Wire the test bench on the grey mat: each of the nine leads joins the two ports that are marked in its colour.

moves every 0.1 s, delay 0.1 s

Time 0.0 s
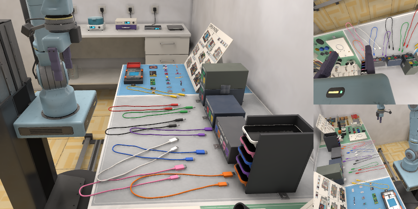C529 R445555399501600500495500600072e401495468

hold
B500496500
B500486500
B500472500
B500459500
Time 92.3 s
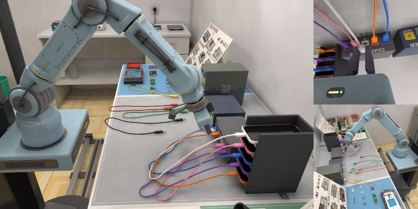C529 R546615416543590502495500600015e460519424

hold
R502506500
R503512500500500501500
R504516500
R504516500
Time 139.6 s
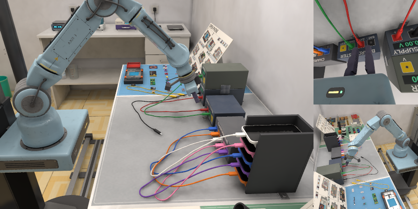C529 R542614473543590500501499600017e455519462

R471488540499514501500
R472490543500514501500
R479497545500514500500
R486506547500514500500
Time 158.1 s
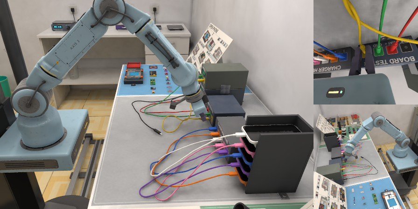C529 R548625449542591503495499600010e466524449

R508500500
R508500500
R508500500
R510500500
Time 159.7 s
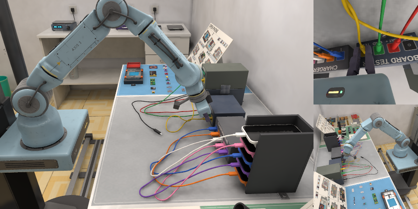C529 R551625449542591503495499600018e467526450

hold
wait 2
R494488500
R486478500500501500500
R474478498500506500500
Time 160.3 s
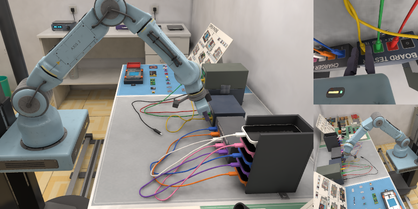C529 R550622449542591502496499600018e466525450

R467488495500512500500
R466494494500516500500
R469498494500517500500
R472501494500517500500
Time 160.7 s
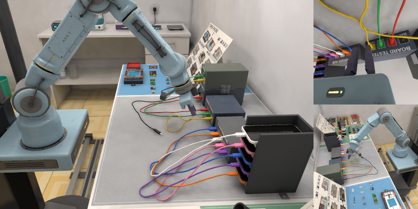C529 R536617447542591495514499599018e455516455

R473501494500517500500
R474502495499517501500
R474503495499517501500
R474504494500516500500
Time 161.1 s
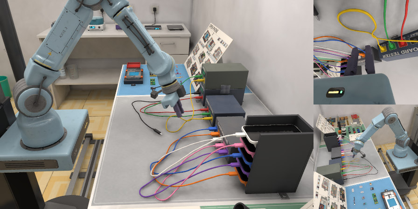C529 R524617445539591484539499592018e448514465

R472504493500517500500
R467504493500517500500
R464505493499515500500
R465505491499510500500
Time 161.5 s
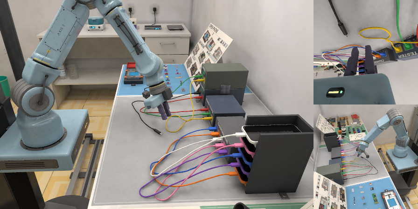C529 R511619441534591475560499580018e442514473

R469505492500505500500
R481503495
hold
hold
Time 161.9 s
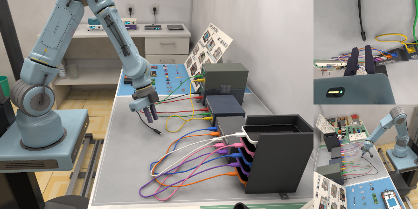C529 R500621439533591473566499575018e437512475

hold
hold
R503506499500504501500
R505513498500507500500
R506516498500507500500
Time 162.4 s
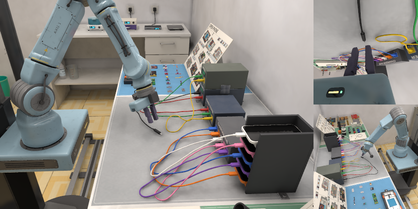C529 R501622438531591472569499573018e440514477

R504514498500506500500
R503512498
R502509499
R501509498
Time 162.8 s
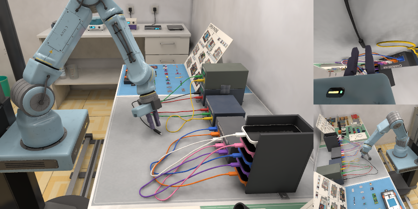C529 R503628438529591469574499568018e444518478

R501509499
R501507499
R500504499
hold
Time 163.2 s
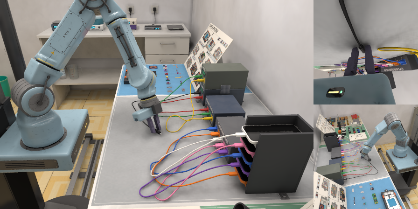C529 R503631437529591469573499568018e447519477

R500501500
R500501500500500500483
hold
hold
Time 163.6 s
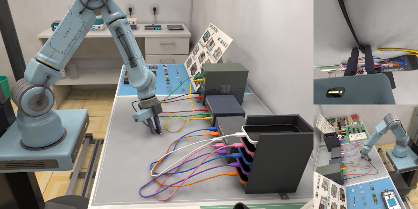C529 R503632437529591469573499568016e448519477

hold
hold
hold
hold
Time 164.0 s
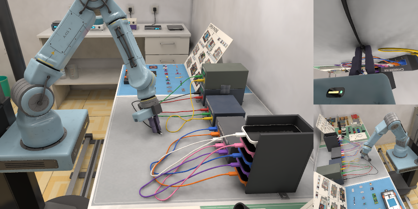C529 R503632437529591469573500568009e448519477

hold
R501489503
R503477508500499500500
R512472517500494500500
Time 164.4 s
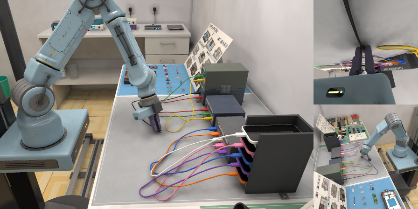C529 R504627438529591470573499568009e443518479

R523475524500488500500
R526480524500485500500
R524483523500484500500
R523485521500483500500
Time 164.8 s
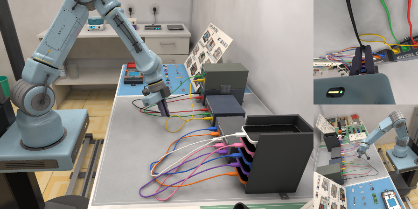C529 R514617449535591476557500582009e440515479

R521486520500483500500
R520486519500483500500
R520487519500483500500
R520488519500483500500
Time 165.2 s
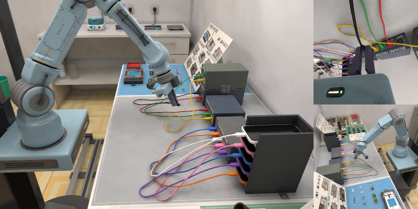C529 R523611458539591485535500594009e440513474

R521486520501483500500
R522487521501483500500
R524489522500483500500
R525500523500484500500
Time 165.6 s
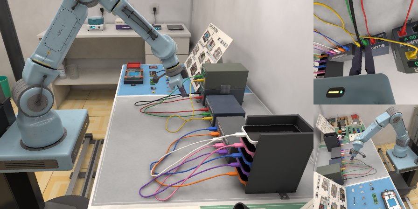C529 R532606467542591496509500600009e444513468

R526511523501485499500
R520523516501491499500
R511527509500497500500
R504519504
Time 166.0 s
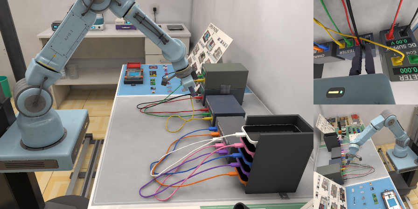C529 R541614474542591503495500600009e454519468

hold
hold
R500500500
hold
hold
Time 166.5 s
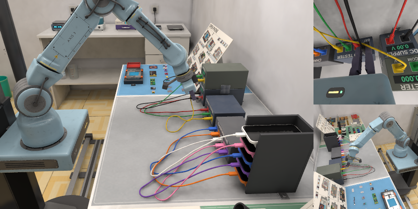C529 R541615474542591502495500600009e455520468

R502506500
R503512500
R504516500
R504517500
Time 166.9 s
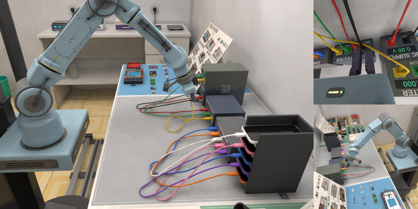C529 R542619474542591502495500600009e456522468

R505514500
R506511500
R506507500
R506504500
